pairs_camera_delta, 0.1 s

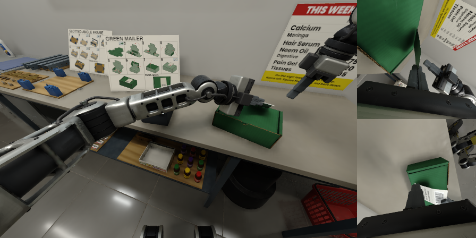R 377 -82 393, -15 66 73, -55 56 -62, 0. L 263 -58 392, 94 12 32, 23 -91 -35, 0. Base. Head 0 42. Camera 364, 0 -74 -67

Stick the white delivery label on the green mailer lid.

R: position x=-1 y=+0 z=+1 | L: position x=-3 y=+14 z=+8 rotation rx=-4.5 ry=-2.3 rz=+2.6 grip=-1 | base forward=+0 left=+0 turn_left=+0.0
